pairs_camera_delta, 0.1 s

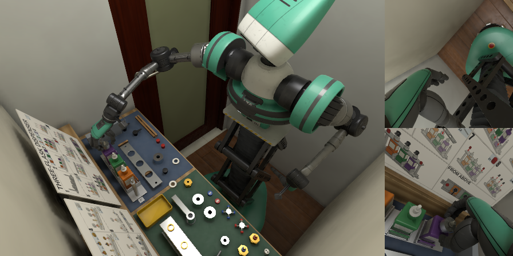R -379 74 1053, 1 64 77, -85 40 -33, 36, tips 15 21 125, 24 72 125, 6 72 126, -10 41 64, -22 39 58. L 413 234 1136, -25 -23 94, -64 -69 -34, 96, tips 15 12 123, 21 -106 124, 4 -106 125, -13 -107 122, -28 -104 102. Base. Camera 1846, 0 -66 -76

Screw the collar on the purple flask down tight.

R: position x=-2 y=-1 z=-1 rotation rx=-1.0 ry=-15.5 rz=-18.4 thumb thumb_x=+0 thumb_y=+0 thumb_z=+0 index index_x=+1 index_y=+0 index_z=+0 middle middle_x=+0 middle_y=+0 middle_z=+0 ring ring_x=+0 ring_y=+0 ring_z=+1 little little_x=+0 little_y=+0 little_z=+2 | L: position x=+0 y=+0 z=+0 | base forward=+0 left=+0 turn_left=+0.0
